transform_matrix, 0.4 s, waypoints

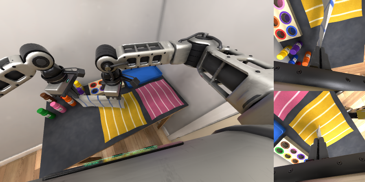R 349 23 942, 0 0 -100, -97 25 0, 2. L 399 221 942, 0 0 -100, -97 25 0, 2. Base. Head -12 55. Camera 111 -15 1313, 56 -12 -82, -21 -98 0
right matrix: -0.253 -0.967 -0.001 0.349 -0.967 0.253 0.001 0.023 -0.001 0.001 -1.000 0.942; gripper: 0.002
left matrix: -0.251 -0.968 -0.004 0.399 -0.968 0.251 0.002 0.221 -0.001 0.005 -1.000 0.942; gripper: 0.002
base: 0.000 0.000 0.000
head: -0.208 0.960

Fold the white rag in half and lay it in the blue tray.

right matrix: -0.255 -0.967 -0.001 0.350 -0.967 0.255 0.000 0.023 0.000 0.001 -1.000 0.942; gripper: 0.000
left matrix: -0.252 -0.968 -0.004 0.399 -0.968 0.252 0.002 0.221 -0.001 0.004 -1.000 0.942; gripper: 0.000
base: 0.000 0.000 -0.016
head: -0.209 0.960
